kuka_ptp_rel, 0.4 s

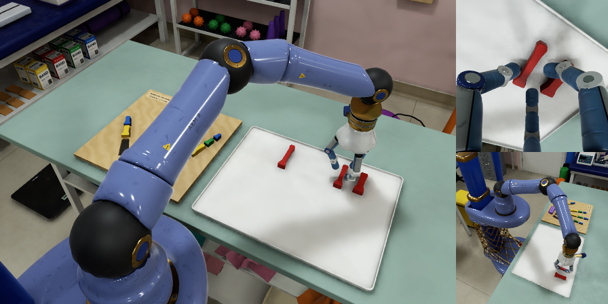R joints -3 68 -57 70 56 70 37, 587 -246 47, 0 0 -100, -1 -100 0, 34, tips 0 -25 147, 21 12 147, -21 12 146. Torso joints 500. Base. Camera -113 -287 741, 62 34 -71, 48 -88 -1

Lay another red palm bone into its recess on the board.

PTP_REL {A1 0.55, A2 0.44, A3 0.16, A4 -0.79, A5 -0.15, A6 0.39, A7 0.19}
GRIP(33.4)
